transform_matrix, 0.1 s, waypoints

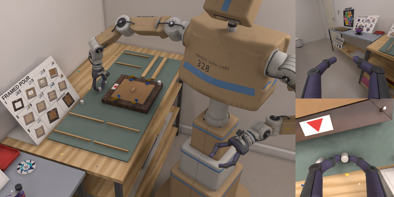R 176 -712 832, 0 0 -100, 100 9 0, 23, tips 0 -20 146, 0 20 146. L 331 179 969, 90 -33 -27, -35 -94 0, 42, tips 0 30 146, 0 -29 147. Base. Camera 1165 511 1937, -61 -51 -61, -65 76 1
right matrix: -0.086 0.996 -0.005 0.176 0.996 0.086 0.000 -0.712 0.000 -0.005 -1.000 0.832; gripper: 0.023; thumb: 0.000 -0.020 0.146; index: 0.000 0.020 0.146
left matrix: 0.254 -0.347 0.903 0.331 -0.092 -0.938 -0.334 0.179 0.963 0.002 -0.270 0.969; gripper: 0.042; thumb: 0.000 0.030 0.146; index: 0.000 -0.029 0.147
base: 0.000 0.000 0.000

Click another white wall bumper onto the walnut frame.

right gripper: 0.016; thumb: 0.000 -0.016 0.146; index: 0.000 0.016 0.146
left matrix: 0.248 -0.357 0.900 0.331 -0.089 -0.934 -0.346 0.179 0.965 0.006 -0.264 0.970; index: 0.000 -0.030 0.147
